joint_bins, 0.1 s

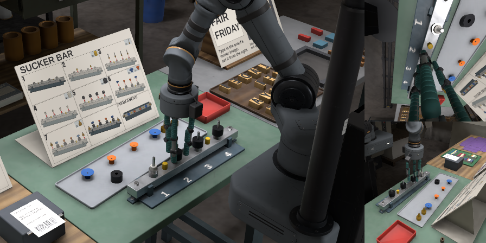R joints 42 -67 29 128 -7 28 -132, 440 21 80, -1 0 -100, 51 86 0, 42. Torso joints 822. Camera -468 1064 1046, 55 -64 -53, -74 -67 5

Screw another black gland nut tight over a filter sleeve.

128 128 128 128 128 128 128 83 128
